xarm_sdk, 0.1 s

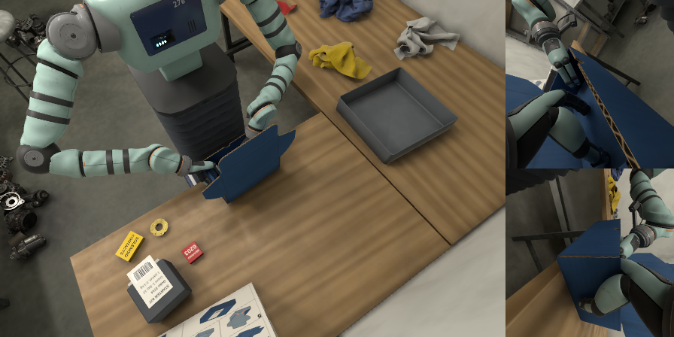R 380 -107 864, 60 6 -80, -2 100 6, 7, tips 9 27 104, 17 48 103, 4 46 105. L 374 23 853, 28 1 -96, -16 99 -4, 68, tips 6 2 104, 15 -80 105, 3 -79 105. Base. Camera 791 -159 1710, -41 19 -89, 53 84 -6
right.set_servo_cartesian([379.6, -106.5, 864.0, 175.8, 36.5, 178.8])
right.set_gripper_position(71)
right.move_thumb(8.9, 27.5, 103.8)
right.move_index(17.2, 48.1, 102.9)
right.move_middle(3.8, 45.6, 105.1)
left.set_servo_cartesian([374.2, 22.8, 853.1, -177.9, 15.9, -170.1])
left.set_gripper_position(721)
left.move_thumb(6.2, 1.7, 103.6)
left.move_index(14.7, -79.7, 105.1)
left.move_middle(3.3, -78.8, 105.2)
base.move(0.0, 0.0, 0.0)

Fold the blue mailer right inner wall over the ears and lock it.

right.set_servo_cartesian([381.9, -106.6, 857.2, 175.0, 37.7, 178.4])
right.set_gripper_position(0)
right.move_thumb(14.0, 39.0, 100.7)
right.move_index(17.2, 48.2, 102.8)
right.move_middle(3.9, 41.7, 103.5)
left.set_servo_cartesian([374.6, 23.7, 843.1, -178.0, 15.3, -170.4])
left.set_gripper_position(697)
left.move_thumb(12.5, -0.5, 104.5)
left.move_index(17.3, -78.4, 105.3)
left.move_middle(3.3, -78.3, 105.2)
base.move(0.0, -0.1, 0.0)
